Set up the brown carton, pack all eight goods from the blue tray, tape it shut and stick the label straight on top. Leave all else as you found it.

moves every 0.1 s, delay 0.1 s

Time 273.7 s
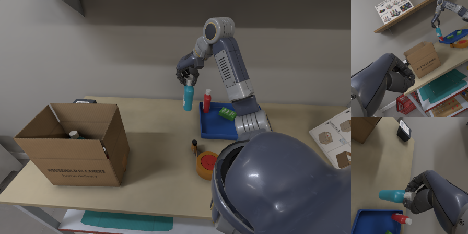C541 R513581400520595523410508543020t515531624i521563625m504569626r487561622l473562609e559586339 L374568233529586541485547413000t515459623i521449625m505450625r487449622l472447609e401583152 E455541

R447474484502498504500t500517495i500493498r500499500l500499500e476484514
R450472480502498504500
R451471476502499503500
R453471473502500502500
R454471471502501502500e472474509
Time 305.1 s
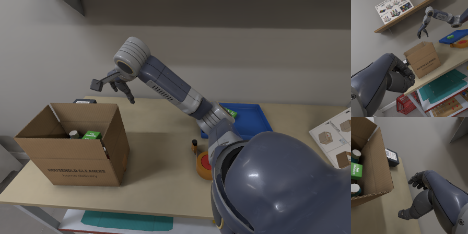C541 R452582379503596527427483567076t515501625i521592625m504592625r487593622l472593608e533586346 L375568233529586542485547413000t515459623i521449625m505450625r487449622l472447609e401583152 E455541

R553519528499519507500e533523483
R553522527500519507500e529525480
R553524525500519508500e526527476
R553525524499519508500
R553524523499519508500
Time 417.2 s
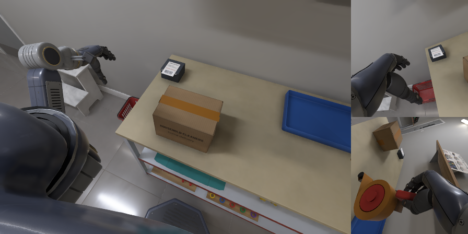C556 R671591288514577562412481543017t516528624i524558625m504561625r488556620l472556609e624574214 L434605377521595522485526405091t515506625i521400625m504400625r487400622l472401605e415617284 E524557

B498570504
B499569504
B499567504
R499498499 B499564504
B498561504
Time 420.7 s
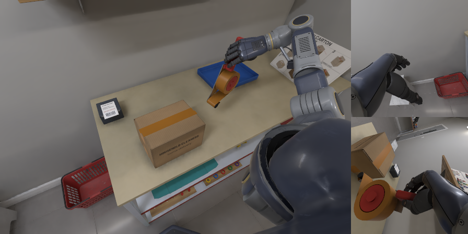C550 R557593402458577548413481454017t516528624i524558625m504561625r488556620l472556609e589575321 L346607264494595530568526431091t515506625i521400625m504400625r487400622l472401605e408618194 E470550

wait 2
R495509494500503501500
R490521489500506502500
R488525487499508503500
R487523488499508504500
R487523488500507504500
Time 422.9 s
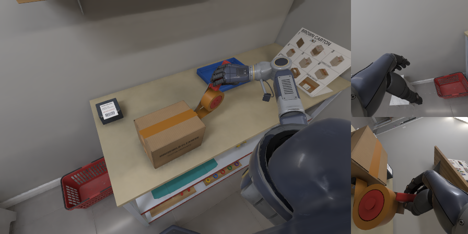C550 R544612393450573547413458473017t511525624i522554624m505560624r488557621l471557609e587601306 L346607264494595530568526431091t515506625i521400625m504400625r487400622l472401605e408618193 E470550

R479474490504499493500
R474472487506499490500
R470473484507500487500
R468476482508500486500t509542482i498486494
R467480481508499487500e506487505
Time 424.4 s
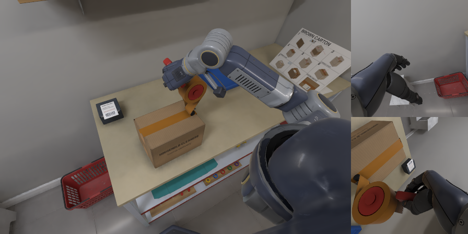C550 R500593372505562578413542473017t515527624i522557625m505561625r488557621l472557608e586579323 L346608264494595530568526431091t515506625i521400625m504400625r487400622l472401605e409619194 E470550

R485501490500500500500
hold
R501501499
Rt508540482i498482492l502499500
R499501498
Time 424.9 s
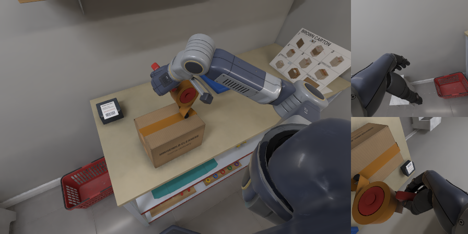C550 R493594368507561579414544474017t515527624i522557625m505561625r488557621l472557608e581576328 L346608264494595530568526431091t515506625i521400625m504400625r487400622l472401605e409619194 E470550

R487501491
R473502482500500499500
R465502478
R463502478500500499500
R463503478500500499500e460491518
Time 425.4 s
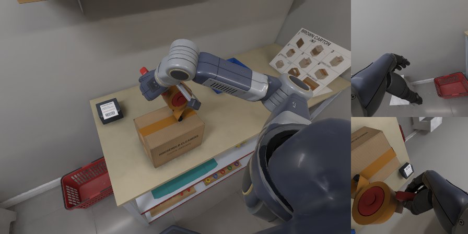C550 R485594363508560580415546474017t515527624i521557625m505561625r488557621l473557609e571574334 L346607264494595530568526431091t515506625i521400625m504400625r487400622l472401605e408619194 E470550

R464502478500500499500i499483492e459489516
R464502478500499500500
R465503479500500500500
R466503480500500499500
R467503480500500499500
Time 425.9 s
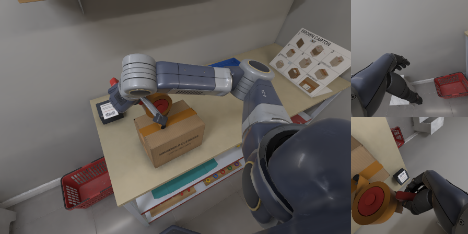C550 R463595351510557581417550475017t515527624i522557625m505561625r488557621l473557609e548568342 L346608264494595530568526431091t515506625i521400625m504400625r487400622l472401605e409618194 E470550

R469502482500500500500
R472502483500500500500
R474503484500500499500
R477505485501499498500e470496495
R480506488502499497500e473495494
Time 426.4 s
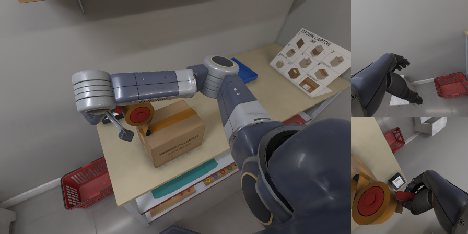C550 R448596342513555582419554476017t515527624i522557625m505561625r488557621l473557609e526566342 L346608264494595530568526431091t515506625i521400625m504400625r487400622l472401605e409618194 E470550

R482507490502500496500e472496492
R484509491504500491500e469495490
R487510492507500487500m500491496r501491495l500499500
R490506493508500488500t497534484i498474489r500497498l499500500
R494504494507500489500t492531485i498471488m500495498r499504502
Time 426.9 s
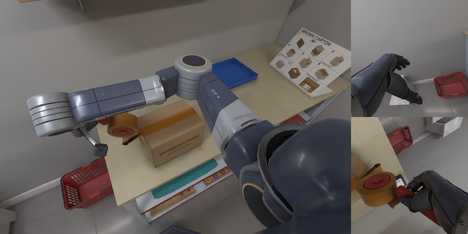C550 R437601336521545587430569481012t529534623i521564626m505557624r489550617l473556609e509562336 L346608264494595530568526431091t515506625i521400625m504400625r487400622l472401605e409618194 E470550

R496503495506500490500
R496504496506500489500t487527487i501471489m500497499r499504503
R494507496507499487500t485528487i498469487m500497498r500501501
R493508495508499485500t484529487i496470488
R494507494508500485500t484529486i496468486m500495497r500499500
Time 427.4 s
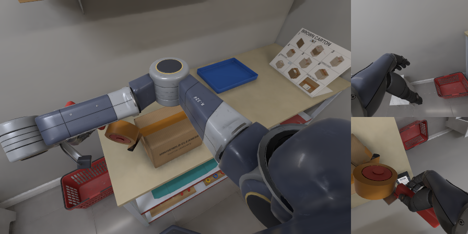C550 R433604334529528591446584491011t530536622i524566627m505558624r488554620l472556609e496561329 L346607264494595530568526431091t515506625i521400625m504400625r487400622l472401605e409618194 E470550

R495505495508500486500
R497502496506500488500t485529486i498469487
R499499497505500491500
R501498498503500494500t484529485r500499500
Rt483529485m501493497
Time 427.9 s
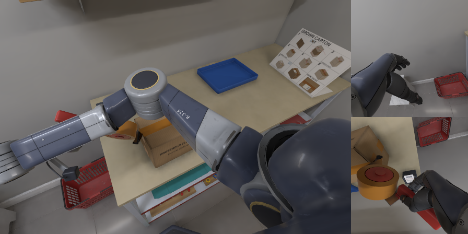C550 R430606332533509594467594503011t526536623i518566627m504559624r488553620l472556609e486562320 L346608264494595530568526431091t515506625i521400625m504400625r487400622l472401605e410618194 E470550

hold
hold
Ri502469487r500498499
hold
R503499500
R504499500
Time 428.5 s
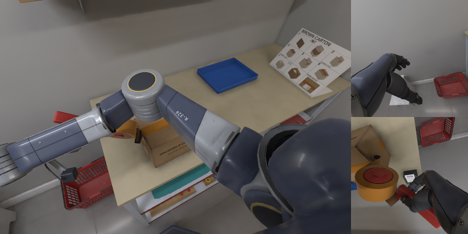C550 R430605332533508594468595503012t525535623i518566627m505560624r488552620l472556609e485562319 L346608264494595530568526431091t515506625i521400625m504400625r487400622l472401605e410618194 E470550

hold
R502498500
Re498495498
hold
hold
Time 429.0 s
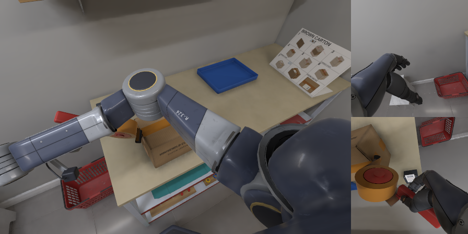C550 R431606332533508594468595503012t525535623i518566627m505560624r488552620l472556609e485561319 L346608264494595530568526431091t515506625i521400625m504400625r487400622l472401605e410619194 E470550

R500498498i502468486m500493497
R498497497
R497497496
R497497496500499498500
R500499495500497498500
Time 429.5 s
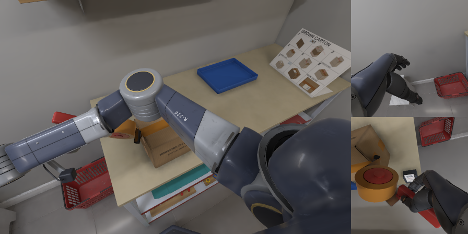C550 R429605331533508594468595503012t524535623i518566627m504560624r488552620l472556609e484561318 L346608264494595530568526431091t515506625i521400625m504400625r487400622l472401605e410619194 E470550

R503501493500494498500
R504502492499492498500
R504502492499492498500
R503502492499492497500
R503502492499492497500
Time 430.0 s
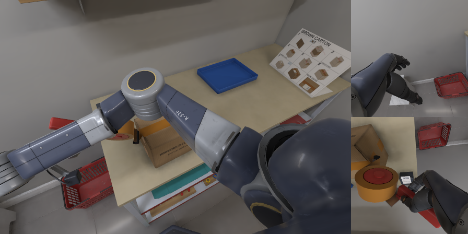C550 R429606328523509597470595498012t524535623i518566627m504560624r488552620l472556609e485561319 L346608264494595530568526431091t515506625i521400625m504400625r487400622l472401605e410619194 E470550

R503502493499492498500
R503502493499492498500
R504502493499492497500
R504502493499493497500
R503501496498494497500
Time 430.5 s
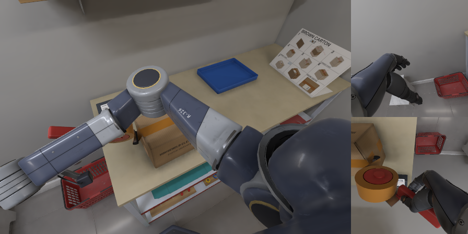C550 R429608324508511599474596491012t524535623i518566627m504560624r488552620l472556609e487562322 L346608264494595530568526431091t515506625i521400625m504400625r487400622l472401605e410619194 E470550

R501500499497496497500
R501499501497497496500
R501500502497496496500
R501500502497496496500
R502500501496496496500
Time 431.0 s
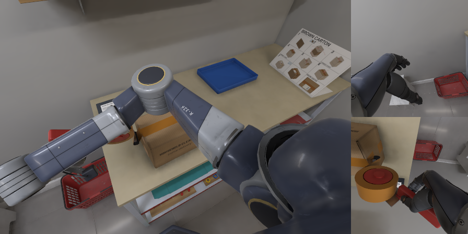C550 R428610324499516599480597484013t524535623i518565627m504560624r488552620l472556609e490562324 L346608264494595530568526431091t515506625i521400625m504400625r487400622l472401605e410619194 E470550

R502500501496496497500
R501499501497497497500
R501499501
hold
R502499499
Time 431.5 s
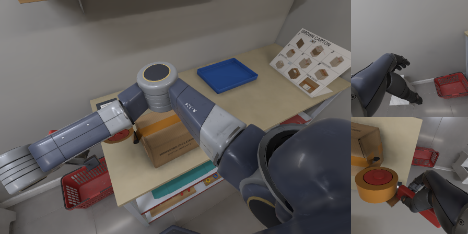C550 R428610325495523597486596476013t524535623i518565627m504560624r488552620l472556609e491561326 L346608264494595530568526431091t515506625i521400625m504400625r487400622l472401605e410619194 E470550

hold
R502498499500499499500
hold
hold
R507498505498500498500e506497505
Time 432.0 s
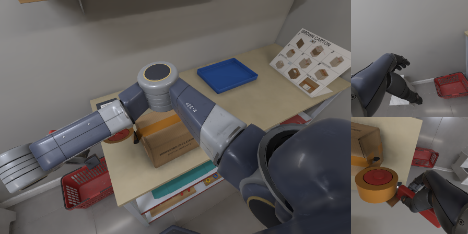C550 R428610325494524597486596476013t524535623i518565627m504560624r488552620l472556609e492561326 L346608264494595530568526431091t515506625i521400625m504400625r487400622l472401605e410619194 E470550

R512498510495499496500e514495511
R512498509497499495500
R508499504502500493500
R504500500505501491500
R501500499505501491500t486531484m501494499r501499500
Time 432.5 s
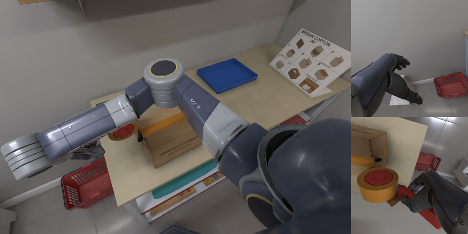C550 R431611328495527596494596473013t524534623i517565626m504559624r488552619l472556609e495561328 L346608264494595530568526431091t515506625i521400625m504400625r487400622l472401605e410619194 E470550

R502506499504500494500t485531484i503471488m501495499
R503512500503500496500
R504516501
R504517501i504470487r499500500
R503516501
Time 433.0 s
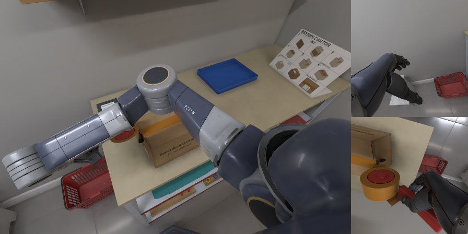C550 R432617328497523597501597477012t524535623i516565626m504559624r489551619l472556609e492563326 L346608264494595530568526431091t515506625i521400625m504400625r487400622l472401605e410619194 E470550

R503515500
R504511500i502471488
R504507501
Ri500472489m500496499r500501501
Ri496474490m500498499
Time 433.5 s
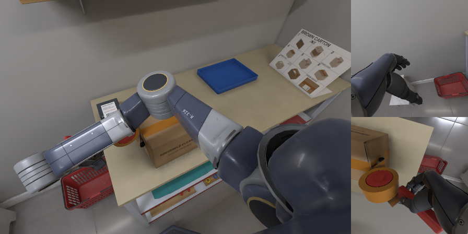C550 R431623328497524597500597476016t524531624i524566627m505558624r488551620l472556609e492567325 L346609264494595530568526431091t515506625i521400625m504400625r487400622l472401605e411619194 E470550

hold
Ri499471489m500496498r500501500
Ri501467486m500493497r500502501
R502498499501500500500
R501495498499501507500i502470488r500499499e505496505
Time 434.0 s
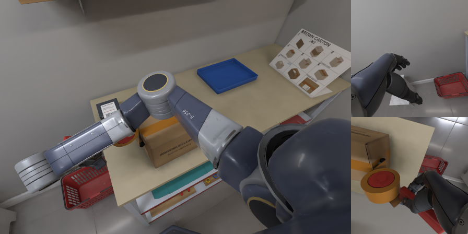C550 R432623328497524597500597476016t519532624i519566627m504560625r488553621l472556609e491567325 L346608264494595530568526431091t515506625i521400625m504400625r487400622l472401605e410619194 E470550

R500491498497502511500i500471488r500499499e510495509
R501487499497501510500i499473489e512495510
R501485500497500509500i495475491r500497499e510495508
R501485499496500508500i493478492e512495509
R499480498496500507500t491535483i494475490r501495498e511493508
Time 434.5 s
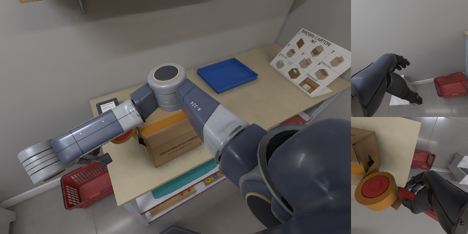C550 R431618327493531595481593469017t516531624i525564626m504561625r487556622l472556609e497565329 L346607264494595530568526431091t515506625i521400625m504400625r487400622l472401605e409618194 E470550

R496467496495500509500i496474489e511488508
R496457496495500510500e511483508
R501459498496500507500i493477490r501492497
R505464501498500505500i491483493l499499500
R506467503498501504500
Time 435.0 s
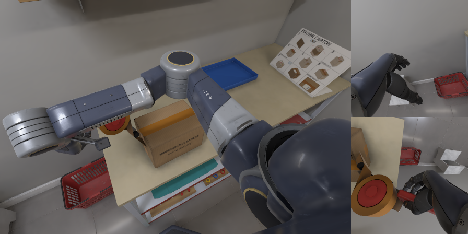C550 R429600326488539591466585459017t511528624i527560625m504560624r487559622l472557609e503558334 L346607264494595530568526431091t515506625i521400625m504400625r487400622l472401605e409618194 E470550

R507467503498501504500t498537483i494479491m501494498r502491496
R510467504498500504500i496477490l501501500
R512468506498500504500e518487508
R513468506498500504500t500536484i496476490r501493497e518486507
R512471505499500504500t501537484i492480491l499498500
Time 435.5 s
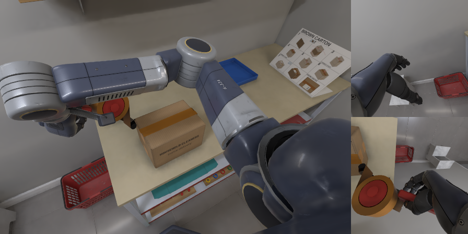C550 R433583329484543589459579455017t510528624i528559625m506560625r488559622l472558609e510553337 L346608264494595530568526431091t515506625i521400625m504400625r487400622l472401605e410619194 E470550

R508483502t503538484i491481492m499495498l499498500
Ri493479491
Ri498475489m500494498l501501500
Rt502536484i501472488m501493497r501495498
R502499500
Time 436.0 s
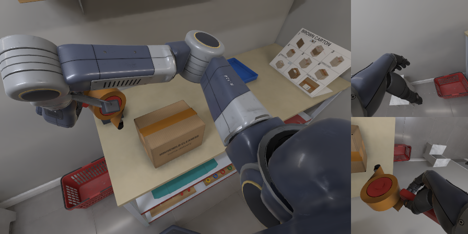C550 R435577330483543589456577454018t512530624i520564626m505561625r487556621l472556609e514550338 L346608264494595530568526431091t515506625i521400625m504400625r487400622l472401605e410619194 E470550

hold
R503499500t503536484i496474488l501499500
R503499500
R502499500501500500500
hold
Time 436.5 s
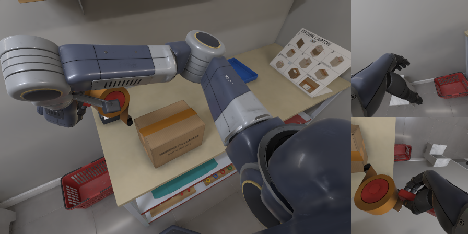C550 R435577331483543589456577454017t512529624i526562626m506561625r488558621l473556609e514550338 L346608264494595530568526431091t515506625i521400625m504400625r487400622l472401605e409619194 E470550

Rt504536484m499494498
hold
R502496500500506503500
R501493501500513506500
R501492504501517508500t504537484i494474488
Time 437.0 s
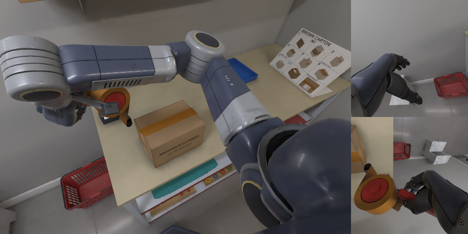C550 R435577331487543589451575457017t513529624i526562626m505560625r488558621l473556609e514550338 L346608264494595530568526431091t515506625i521400625m504400625r487400622l472401605e409619194 E470550

R501494508502518509500
R501496512501518509500
R502498514501518509500
R504500517502518509500t502535484i501470487m501493497r500498500
R505502520502518509500e502501501
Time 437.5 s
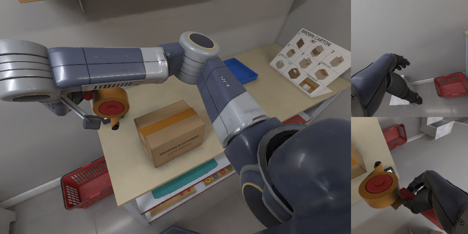C550 R436575337511542590427565479017t516530624i519565626m504560625r488554620l473556609e511550337 L346608264494595530568526431091t515506625i521400625m504400625r487400622l472401605e410619194 E470550

R505504523501517509500e502502501
R506504525501517509500e503506502
R507505526501518509500t501535484m500494498r501497499e503507502
R509506529502518509500e504506502
R510507531502517509500e507506503
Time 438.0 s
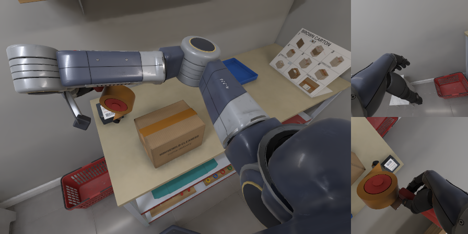C550 R439578351534545583414551507017t516530624i520564626m505560625r488554621l473556609e513552338 L346608264494595530568526431091t515506625i521400625m504400625r487400622l472401605e410619194 E470550

R511508532502517509500
R513508534502517510500
R515509535501517510500
R516509537501517510500
R518509538502517510500
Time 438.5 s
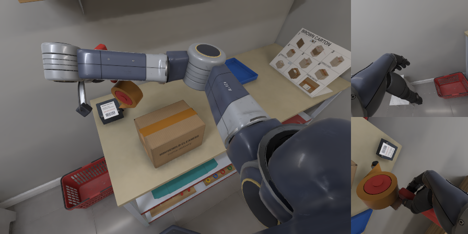C550 R446584370550551570414534538017t516530624i520564626m505560625r488554621l473556609e517557340 L346608264494595530568526431091t515506625i521400625m504400625r487400622l472401605e409619194 E470550

R520509539502517510500e513507503
R522510540502516511500e513507503
R524510541502516511500e513510502
R527509542501517511500e512509502 Le499500501
R529509541501516511500t500535484m500493496e510507502
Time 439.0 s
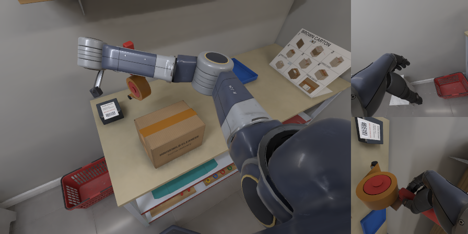C550 R458591392559560553425516565017t516530624i520564626m505560625r488554621l473556609e524563341 L346609264494595530568526431091t515506625i521400625m504400625r487400622l472401605e410619194 E470550

R530509540501516511500e511508501
R531508539501516512500e509507501
R532509537501516512500e507505501
R533508535501516511500
R533507532501516512500
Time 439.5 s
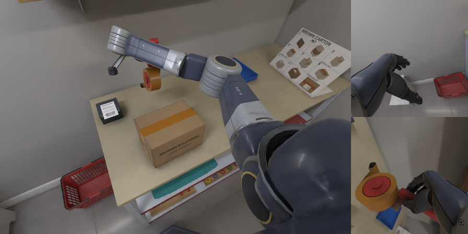C550 R474597413559573535448501585017t515530624i520563626m505560625r488555621l473556609e530566342 L346608264494595530568526431091t515506625i521400625m504400625r487400622l472401605e409619193 E470550

R534507529501516512500
R535506526501516512500
R534505521501516511500
R533504517500517511500
R533504513500517511500e505496500
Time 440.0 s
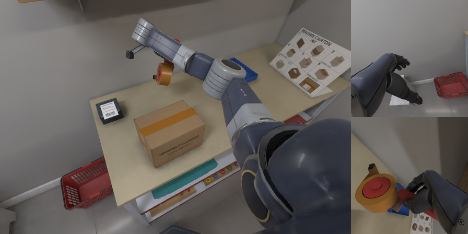C550 R492602428550585518478492597017t514530624i520563626m505560625r488555621l473556609e533568342 L346608264494595530568526431091t515506625i521400625m504400625r487400622l472401605e409619193 E470550

R533503508500517511500t503535484
R532501502500517511500
R531501496500517511500
R530501491500517511500
R530500488499517511500
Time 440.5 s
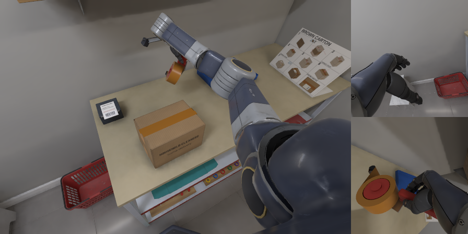C550 R509605430535594504512492599017t514530624i520562626m505560625r488556621l473556609e539568342 L346608264494595530568526431091t515506625i521400625m504400625r487400622l472401605e409619193 E470550

R529499484499517510500
R527499480499517510500
R526498476499518510500
R526497474499518510500t504536484e524508494
R526496471499518510500e525508493
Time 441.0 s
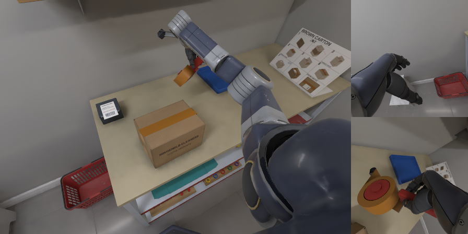C550 R523606419515599494545498589017t514529624i520562626m505560624r488556621l473556609e552573340 L346608264494595530568526431091t515506625i521400625m504400625r487400622l472401605e409619193 E470550

R525496467499518510500e524511491
R524496464499518509500e523513489
R523495463499518509500e522514488
R522495461499518510500e521515487
R522495460499517510500t504536484m499494498e523512485
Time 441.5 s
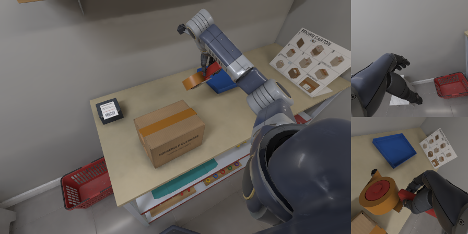C550 R535604401495600492572509569017t514529624i520562626m505560624r488556621l473556609e566580334 L346607264494595530568526431091t515506625i521400625m504400625r487400622l472401605e409618194 E470550

R515496471499512507500e518504489
R506497487e507498497
hold
hold
hold
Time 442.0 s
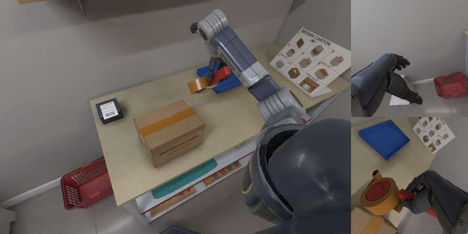C550 R540603392487599492580516558017t515529624i520562626m504560625r488555621l473556609e573583330 L346608264494595530568526431091t515506625i521400625m504400625r487400622l472401605e409619194 E470550

R501498498500500501500
hold
L502498498
hold
hold
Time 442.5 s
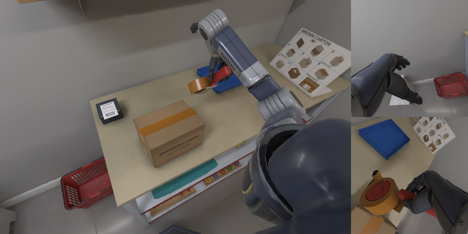C550 R540604392486599491580516558017t515529624i520562626m504560625r488555621l473556609e574583330 L346607264494595530568526431091t515506625i521400625m504400625r487400622l472401605e409619194 E470550

hold
B500498500
B500493500
B500486499
B501480498
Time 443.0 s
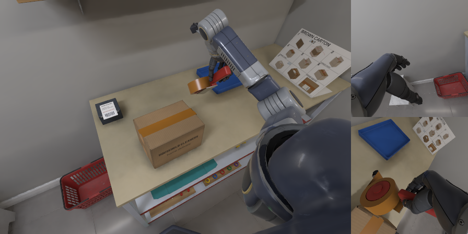C550 R540603392487599491580516558017t515529624i520562626m504560625r488555621l473556609e574583330 L346608264495595530568526431091t515506625i521400625m504400625r487400622l472401605e409619194 E470550

B501474498
B501468498
B501462498
B501457497
B501453497
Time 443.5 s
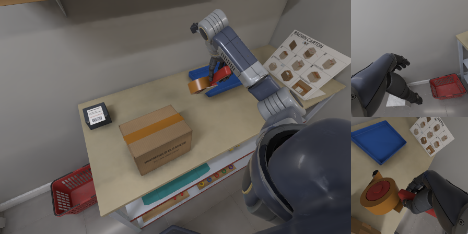C550 R540603392486599491580516558017t515529624i520562626m504560625r488555621l473556609e572583328 L346607264494595530568526431091t515506625i521400625m504400625r487400622l472401605e407619193 E470550

B501449496
B502444496
B502440496
B502438496
B501436496
